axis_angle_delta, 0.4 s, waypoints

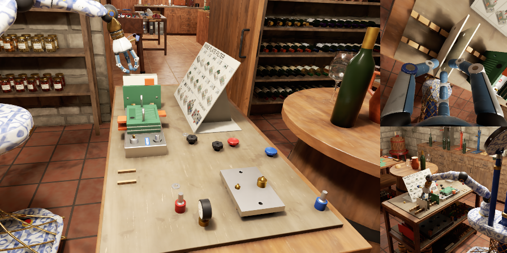R 613 305 148, 30 2 -95, -1 -100 -2, 23, tips 0 -20 147, 17 10 146, -16 10 146. Base. Camera 594 -962 479, 22 87 -45, 97 -23 4

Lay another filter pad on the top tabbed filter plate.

position: 1.1 -0.2 -3.1; rotation: 0.96 0.12 0.27 1.9; gripper: 2.6; thumb: 0.0 -0.1 0.0; index: 0.2 0.1 0.0; middle: -0.2 0.1 0.0
base: 0.0 0.0 0.0
